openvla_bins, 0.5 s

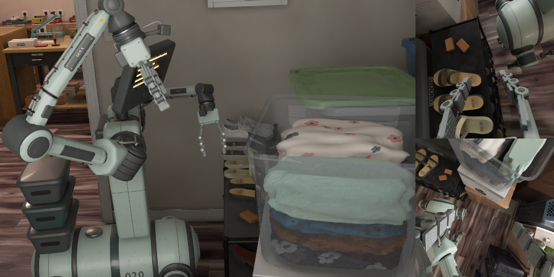R -101 -87 1135, 44 82 37, 13 34 -93, 116. L 25 48 1872, 15 98 -10, -99 16 4, 63. Camera 898, -4 -93 -35

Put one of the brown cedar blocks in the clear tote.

128 128 128 128 128 128 255 172 194 77 106 72 115 139
